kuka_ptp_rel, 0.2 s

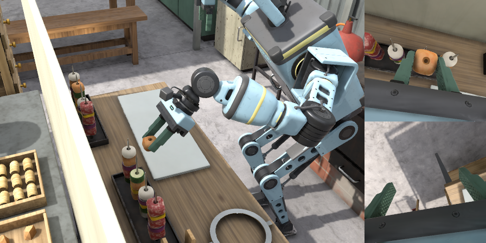R joints 153 53 -76 122 -55 110 -103, 363 -231 237, 0 0 -100, 0 100 0, 110. L joints 135 62 -78 81 -112 73 32, 687 490 217, 69 15 -71, 22 -98 1, 36. Torso joints 279. Base. Camera 771 1260 848, -17 -79 -59, -98 20 2

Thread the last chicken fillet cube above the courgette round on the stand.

R: PTP_REL {A1 -0.04, A2 0.01, A3 -0.02, A4 -0.05, A5 -0.05, A6 0.01, A7 -0.07}
L: PTP_REL {A1 -0.35, A2 -3.39, A3 0.15, A4 -6.24, A5 0.01, A6 -1.40, A7 -2.78}
L: GRIP(34.7)
